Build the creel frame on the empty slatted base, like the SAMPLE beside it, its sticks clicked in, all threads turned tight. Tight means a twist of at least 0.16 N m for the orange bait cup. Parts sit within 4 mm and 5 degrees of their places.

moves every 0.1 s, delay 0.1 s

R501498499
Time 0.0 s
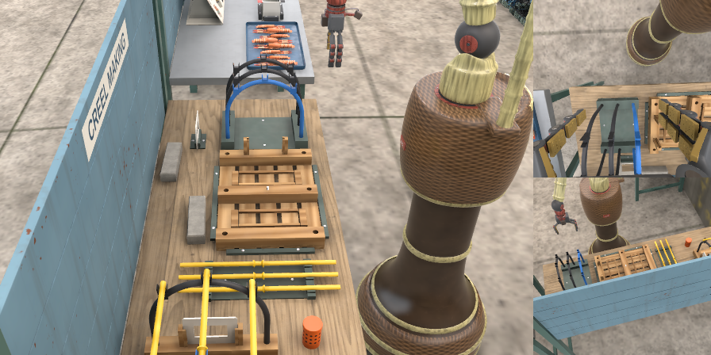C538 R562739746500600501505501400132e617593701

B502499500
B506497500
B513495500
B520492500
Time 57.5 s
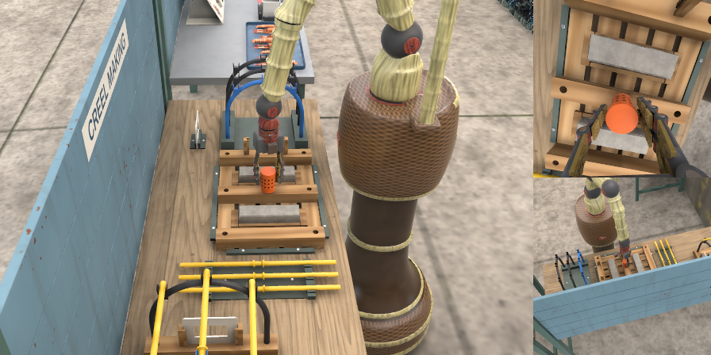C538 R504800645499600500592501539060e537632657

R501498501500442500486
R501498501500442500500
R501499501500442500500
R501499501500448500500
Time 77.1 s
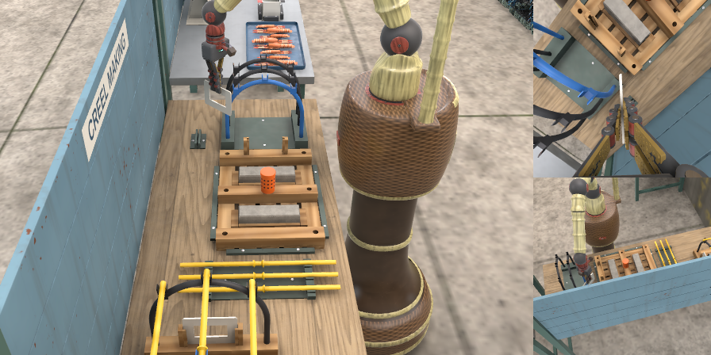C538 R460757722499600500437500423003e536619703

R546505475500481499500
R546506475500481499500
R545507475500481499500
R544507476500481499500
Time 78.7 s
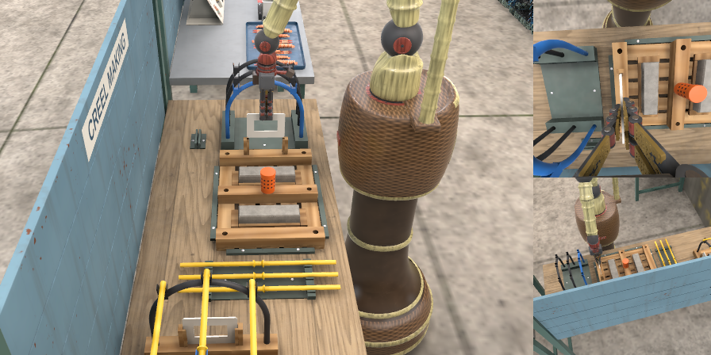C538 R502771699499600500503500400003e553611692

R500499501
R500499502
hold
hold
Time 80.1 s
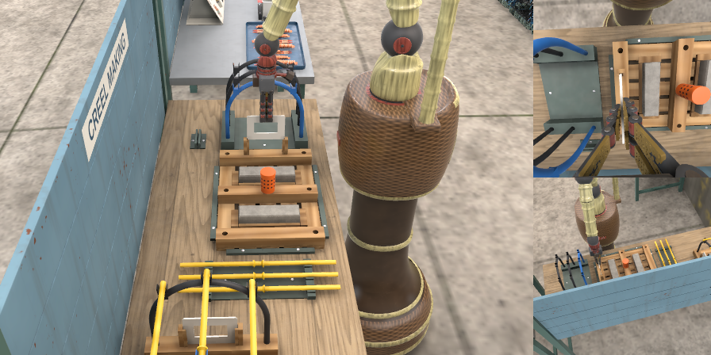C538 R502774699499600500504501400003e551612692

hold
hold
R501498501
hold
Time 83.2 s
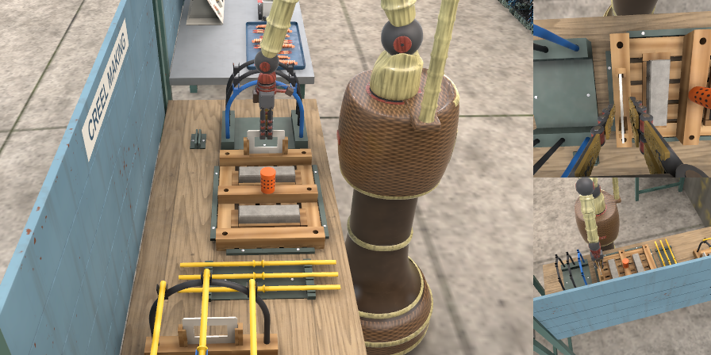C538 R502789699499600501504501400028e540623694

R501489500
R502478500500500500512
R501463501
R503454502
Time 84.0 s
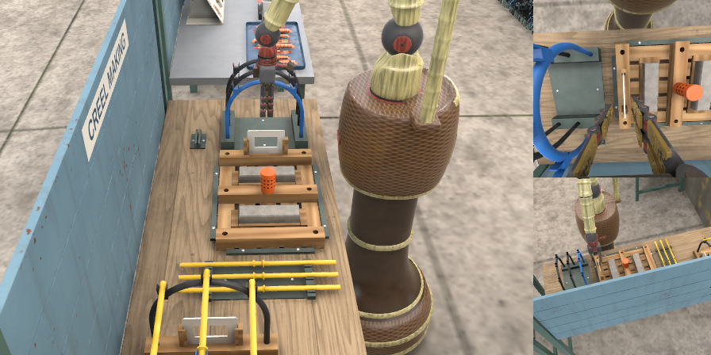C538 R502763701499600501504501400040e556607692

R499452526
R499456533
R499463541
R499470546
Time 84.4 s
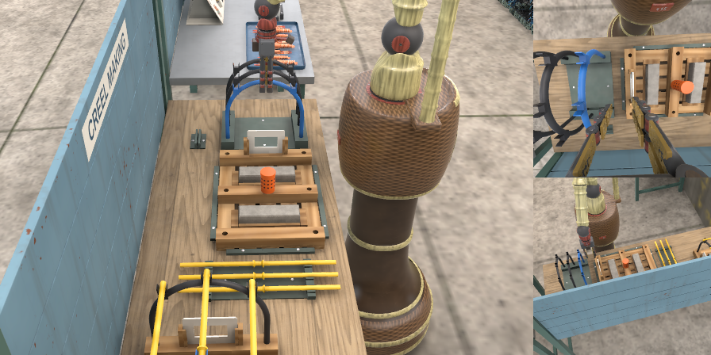C538 R502745712499600500504500400040e568597694

R499480548
R499488544
R500501532
R500508518
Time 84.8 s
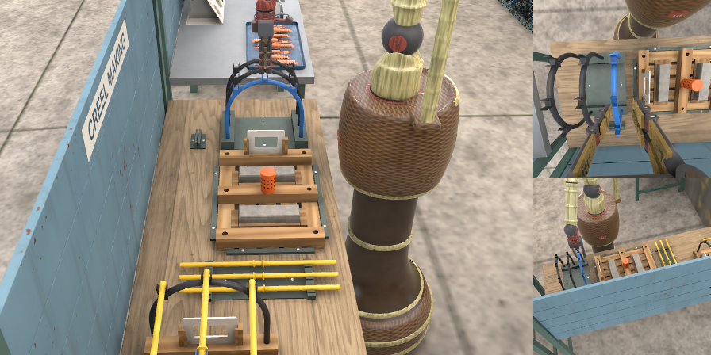C538 R501738730499600499504499400040e571596700

R501508507
hold
hold
hold
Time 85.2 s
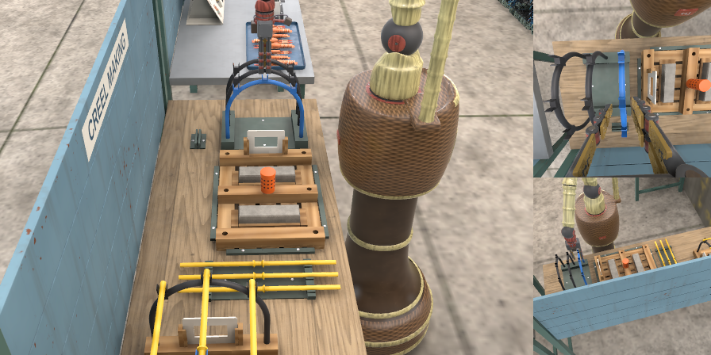C538 R501740733500600500504500400040e568597702

hold
hold
hold
R501499499
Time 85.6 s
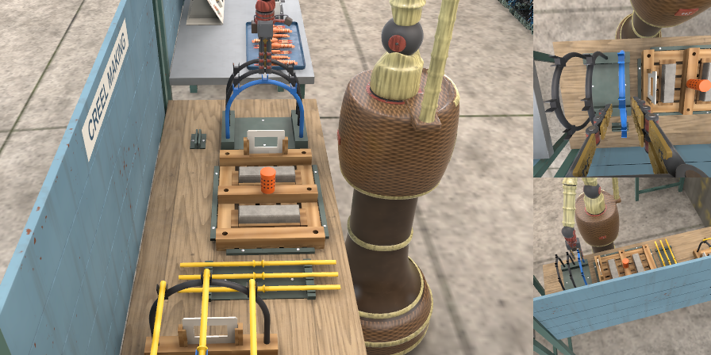C538 R501740733500600500504500400040e568597702

hold
hold
R502509499
R502520499501500501500
R502530499
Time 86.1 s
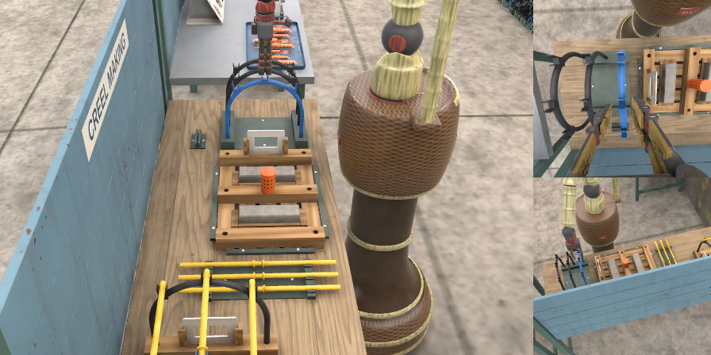C538 R501743733500600500504500400040e568598703

R500530499501500501488
R501524497
R502514494500500500460
R503505491
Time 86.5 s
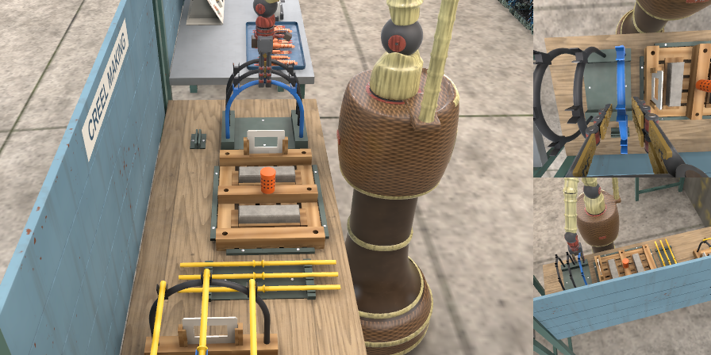C538 R501754733499600501504501400040e561603705

R503500489
R502498491
hold
hold
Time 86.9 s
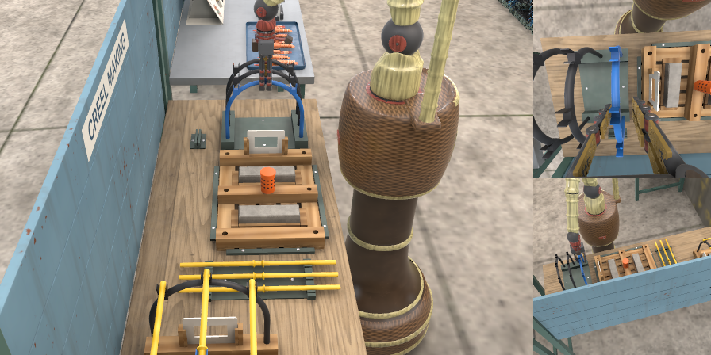C538 R501755729499600501504501400037e561603704

hold
hold
R501498500
hold
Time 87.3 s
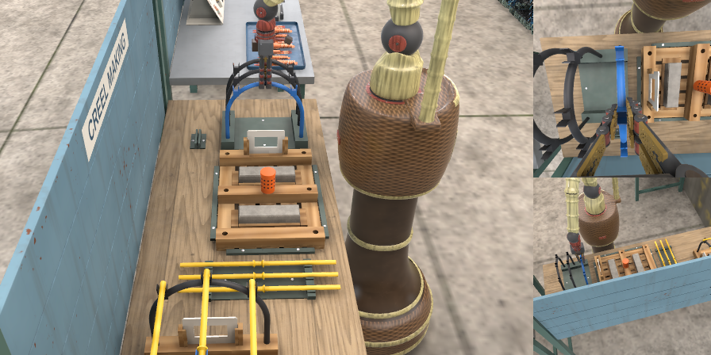C538 R501755729499600501504501400015e561603704

hold
hold
hold
hold
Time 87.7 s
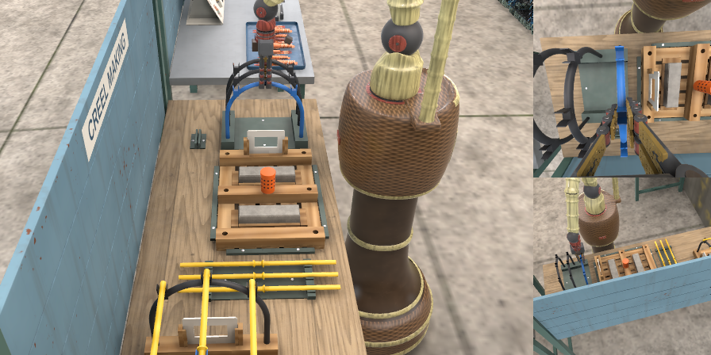C538 R501755729499600501504501400015e561603704

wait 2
R501487499
R501476499
R501466499
R502464498
R501469495
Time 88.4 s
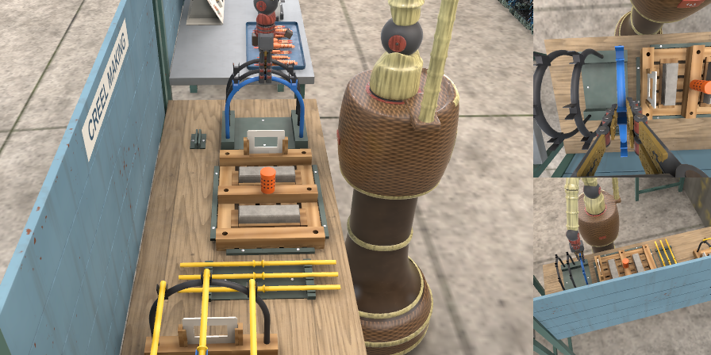C538 R501748729499600501504501400015e565600702

R501478489
R501487475
R501491460
R503494449
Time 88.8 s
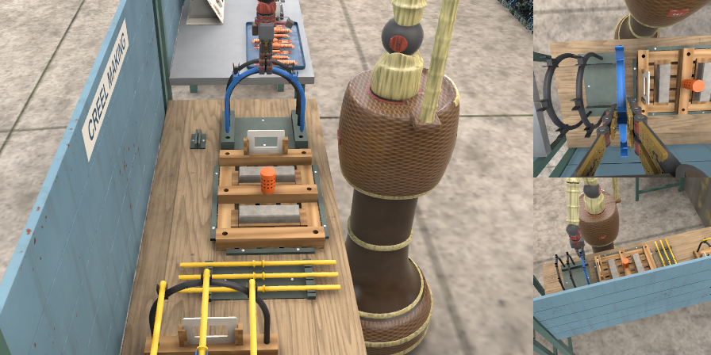C538 R501739725499600501504501400015e571595698

R504495444
R504497443
R503499443
R503500443
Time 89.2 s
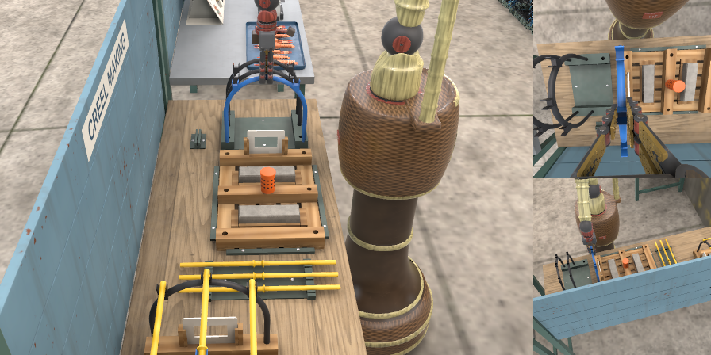C538 R502737703499600502504502400015e575593689

R503500443
R503500443
R503500443
R503501444
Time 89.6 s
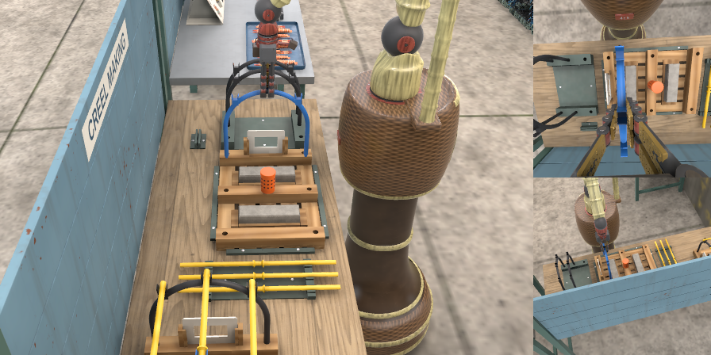C538 R503738680499600502504502400015e576593682

R503501444
R503503446
R502504450
R502507462
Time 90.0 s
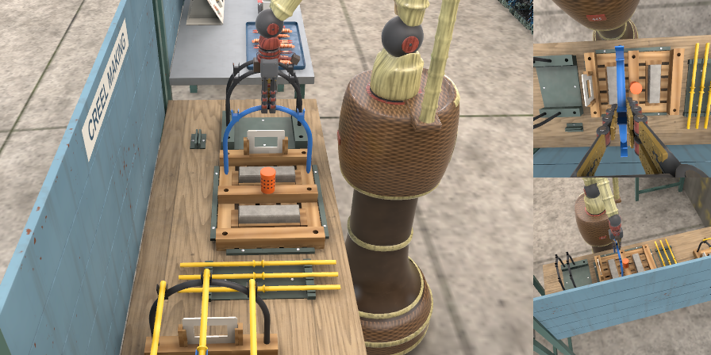C538 R504739657499600502504502400015e574594674

R502508475
R501505489498501500500
R501501497
hold
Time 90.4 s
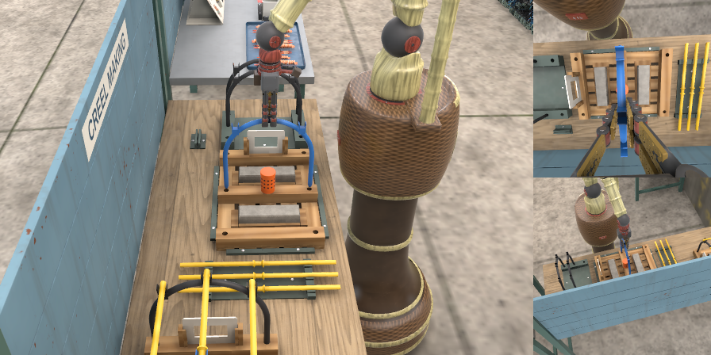C538 R504742645499600501504501400015e571596669

hold
hold
hold
R501499502
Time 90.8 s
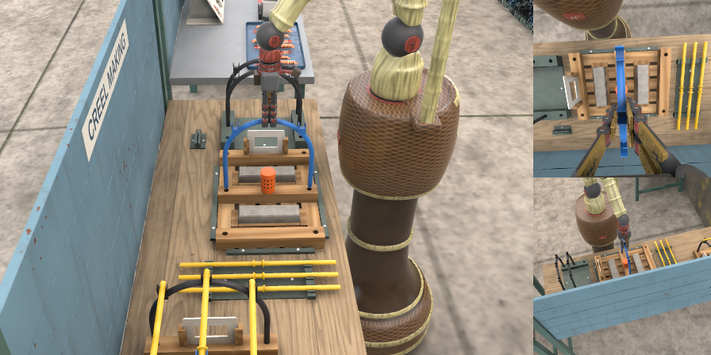C538 R504742645499600500503500400015e571596669

hold
hold
hold
hold
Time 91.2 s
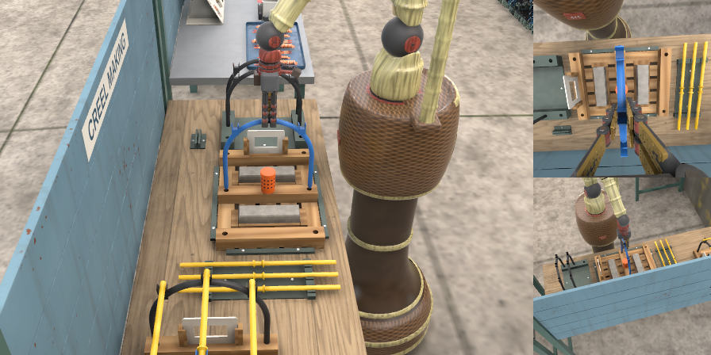C538 R504742645499600500503500400015e571596669

R501500502500499500500
R500502503
R500504503
R501504502
R501505501
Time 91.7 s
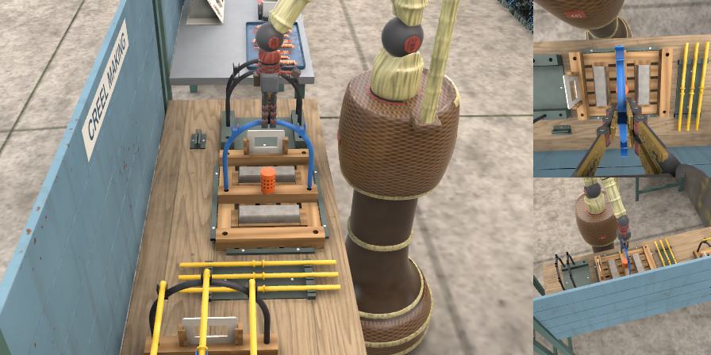C538 R504744645499600500504500400015e570596669

R502504501
R501504501
R501504501
R501505501
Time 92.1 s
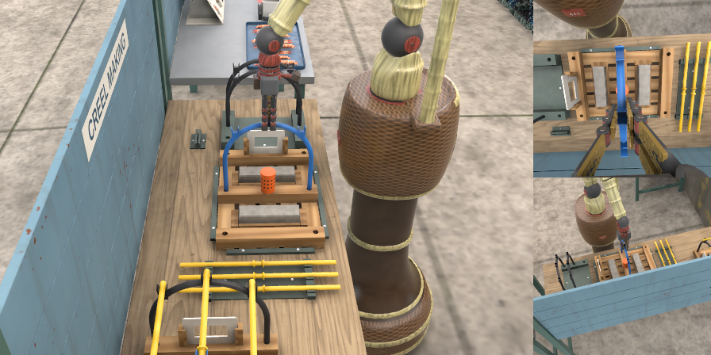C538 R504746645499600500504500400015e569597669

R501504501
R501504502
R501504502
R501504501
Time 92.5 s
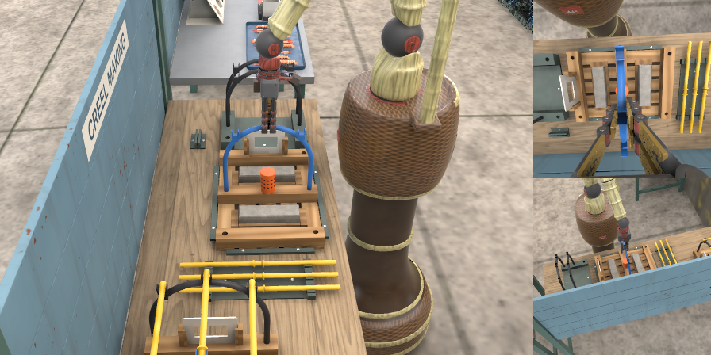C538 R504749645499600500504500400015e567598668

R501504501
R501504501
R502504501
R501504501
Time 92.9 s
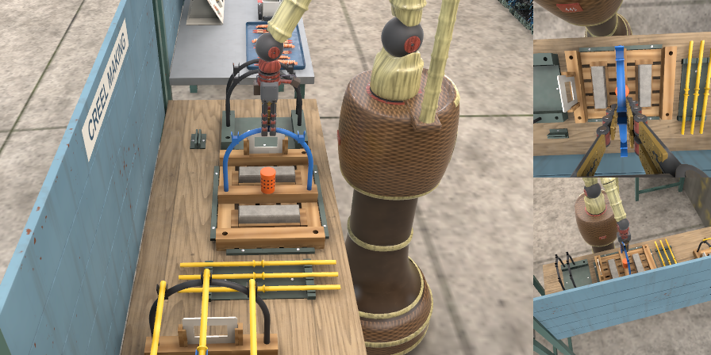C538 R504751645499600500504500400015e565600668

R501504501
R501504501
R501503501
R501502502
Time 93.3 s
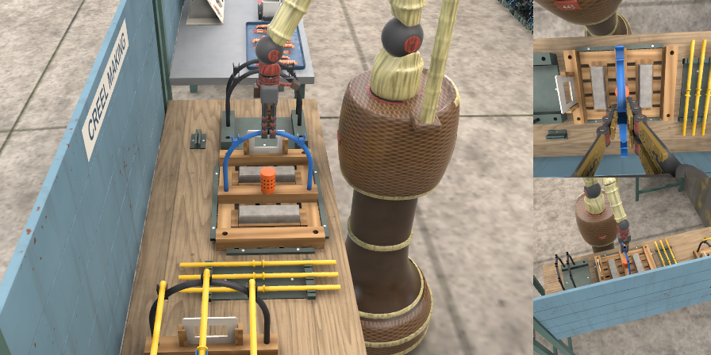C538 R504753645499600500504500400015e564601667

R501501502
hold
hold
R501500501500500500510
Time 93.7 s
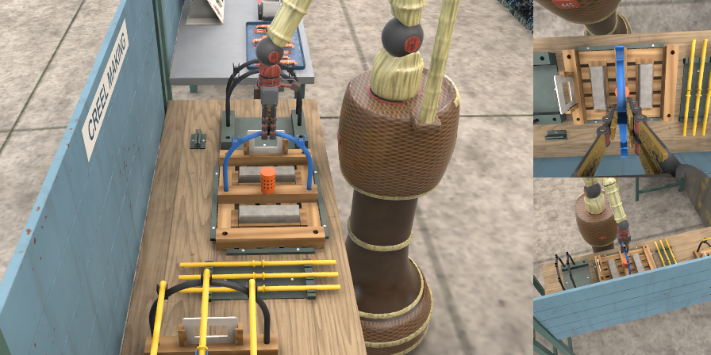C538 R504754645499600500504500400015e563601667

R501500501500500500506
hold
hold
hold
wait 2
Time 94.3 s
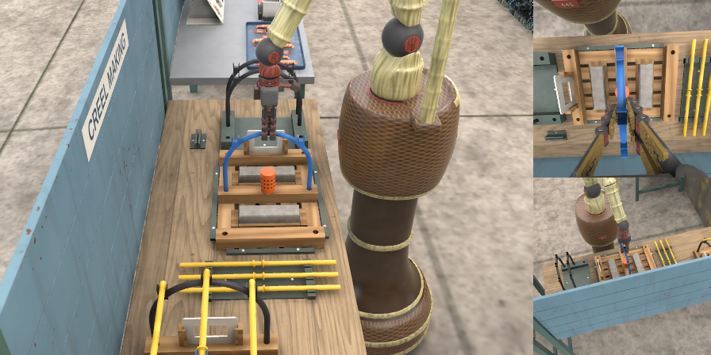C538 R504755645499600500504500400021e563601667

hold
hold
hold
R501487501
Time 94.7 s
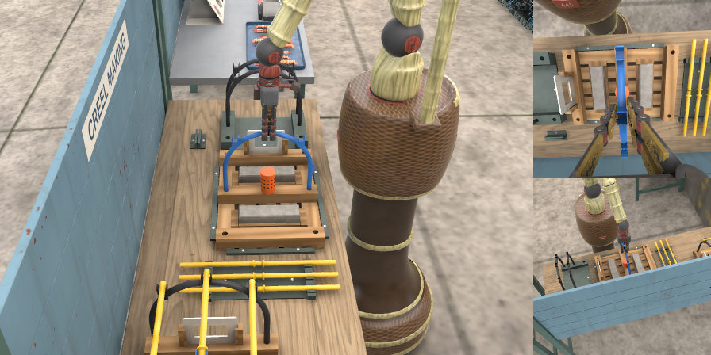C538 R504755645499600500504500400021e563601667

R501476501
R501465501
R502465502
R501467503
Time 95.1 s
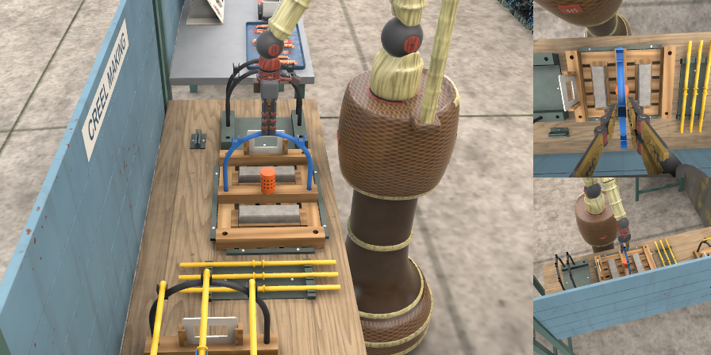C538 R504747645499600500504500400021e568598669

R501475507500500500519
R499482520
R499488536
R499493550
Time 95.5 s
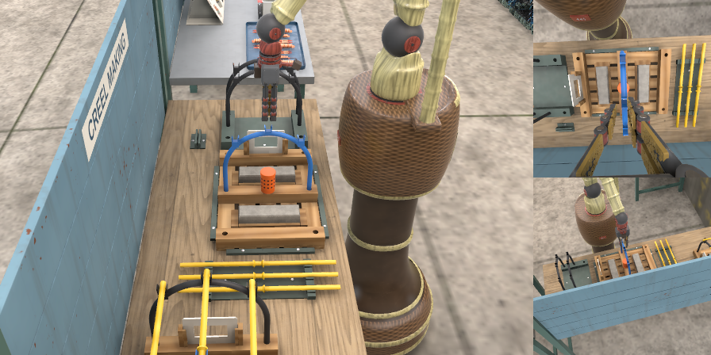C538 R504737649498600500504500400021e575593672

R500496557
R500497560
R499498560
R499500560
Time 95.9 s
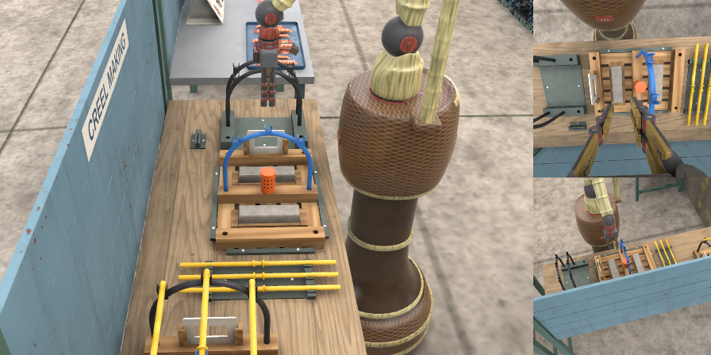C538 R503735670499600499504499400037e578592680

R499500560
R499500560
R499500560
R499501560
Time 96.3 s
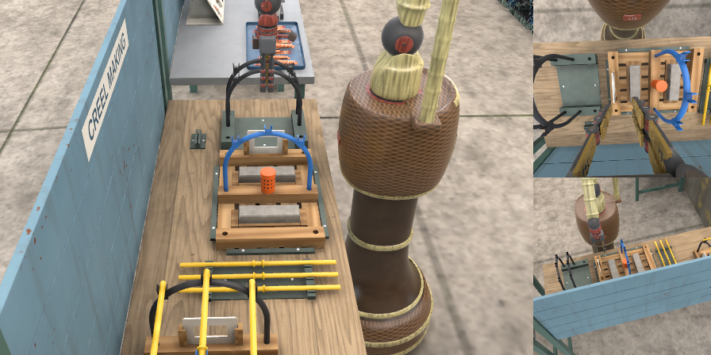C538 R502735694499600499504499400040e577592687

R499500561
R499501561
R498500560
R499501559
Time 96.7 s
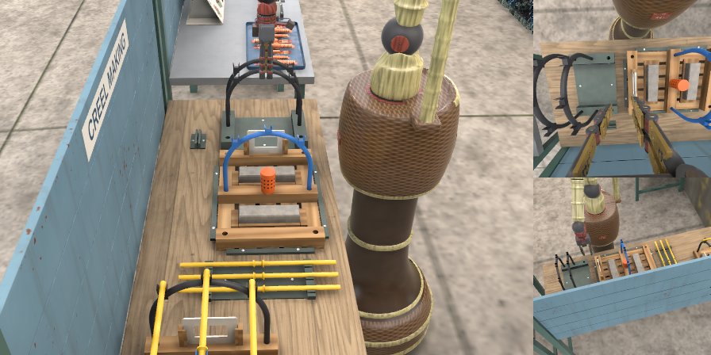C538 R501736718499600499504499400040e574594695

R499502559
R499504558
R499505554
R499507542
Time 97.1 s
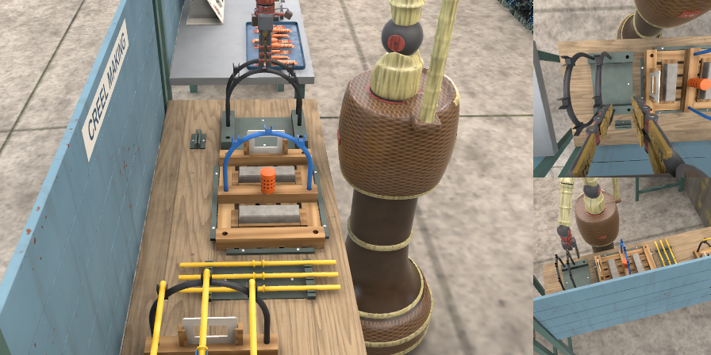C538 R501737742499600499504499400040e569597706

R500509528
R500506512502500500500
hold
R501498498
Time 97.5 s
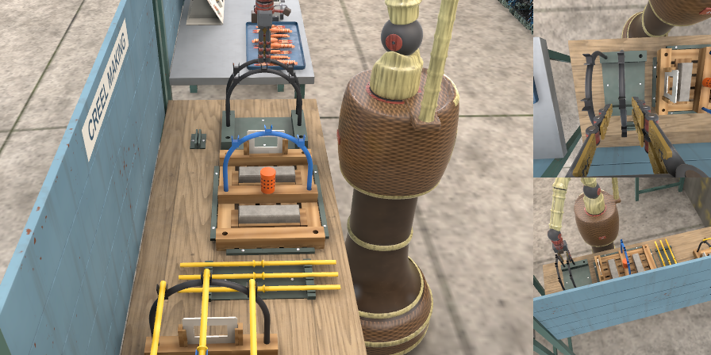C538 R500741755499600499504499400040e565600713

hold
hold
hold
hold
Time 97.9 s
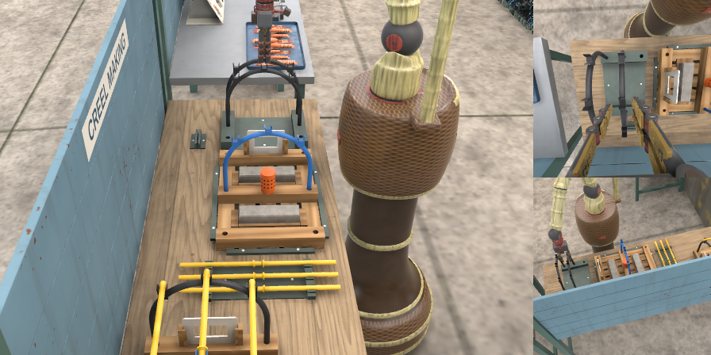C538 R500740755499600501504501400040e565600712

R501498498
hold
R501498498
hold
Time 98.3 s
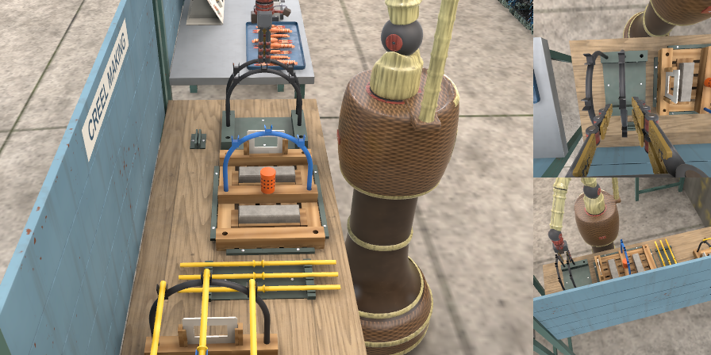C538 R500740755499600501504501400040e565600712

hold
R501508499
R502519498
R502529498500499499500
